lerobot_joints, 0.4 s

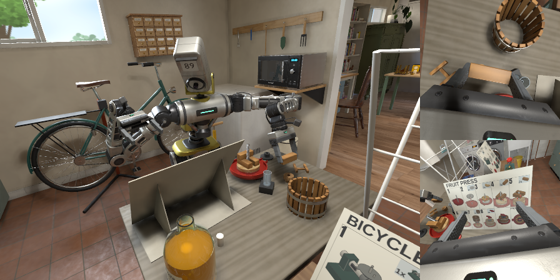R joints -13 52 74 144 -80 88 9, 305 -337 294, 85 34 -41, 35 -93 -3, 110. L joints 90 51 -83 115 -111 86 67, 484 199 132, 43 3 -90, 7 -100 0, 81. Torso joints 273. Base. Camera 1083 -423 570, -84 37 -39, 43 90 -6
{"right_j1.pos": -12.7, "right_j2.pos": 51.8, "right_j3.pos": 74.4, "right_j4.pos": 143.6, "right_j5.pos": -80.2, "right_j6.pos": 87.9, "right_j7.pos": 9.3, "right_grip.pos": 100, "left_j1.pos": 89.9, "left_j2.pos": 51.2, "left_j3.pos": -83.0, "left_j4.pos": 115.2, "left_j5.pos": -110.6, "left_j6.pos": 86.5, "left_j7.pos": 67.4, "left_grip.pos": 73, "t1.pos": 272.8, "forward.pos": 0.0, "left.pos": 0.0, "turn_left.pos": 0.0}

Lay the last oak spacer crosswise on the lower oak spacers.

{"right_j1.pos": -12.8, "right_j2.pos": 51.4, "right_j3.pos": 74.3, "right_j4.pos": 143.7, "right_j5.pos": -80.3, "right_j6.pos": 87.8, "right_j7.pos": 9.0, "right_grip.pos": 100, "left_j1.pos": 93.9, "left_j2.pos": 42.5, "left_j3.pos": -81.4, "left_j4.pos": 128.0, "left_j5.pos": -106.1, "left_j6.pos": 97.6, "left_j7.pos": 89.6, "left_grip.pos": 55, "t1.pos": 274.5, "forward.pos": 0.0, "left.pos": 0.0, "turn_left.pos": 0.0}
